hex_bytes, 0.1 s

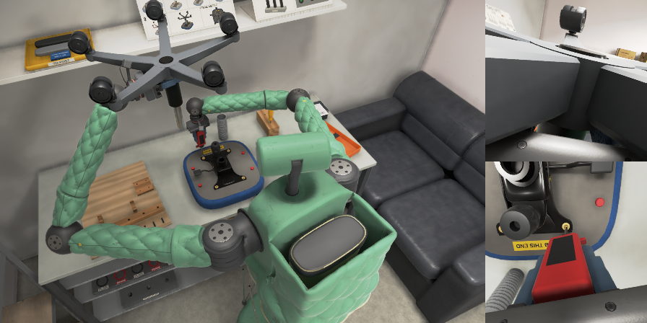R -258 1237 1308, 0 100 0, -84 0 -54, 42. L -236 620 959, 87 -7 49, 49 0 -87, 49. Base. Camera 2251, -2 74 67, 100 3 0

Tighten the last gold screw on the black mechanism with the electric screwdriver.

8097FF822800800800B5E803809800800800800A3F800800800
